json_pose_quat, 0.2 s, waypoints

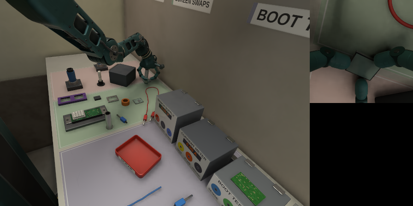R 535 320 3, 0 0 -100, -99 11 0, 37, tips 0 -25 135, 24 14 136, -25 14 136. Base. Camera 143 -403 468, 43 67 -61, 87 -49 7
{"arm": {"position": [0.535, 0.320, 0.003], "rotation": [0.002, -0.668, 0.744, -0.001], "gripper": 0.037, "thumb": [0.000, -0.025, 0.135], "index": [0.024, 0.014, 0.136], "middle": [-0.025, 0.014, 0.136]}, "base": [0.000, 0.000, 0.000]}

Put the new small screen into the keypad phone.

{"arm": {"position": [0.535, 0.320, 0.008], "gripper": 0.023, "index": [0.019, 0.011, 0.134], "middle": [-0.021, 0.012, 0.134]}}
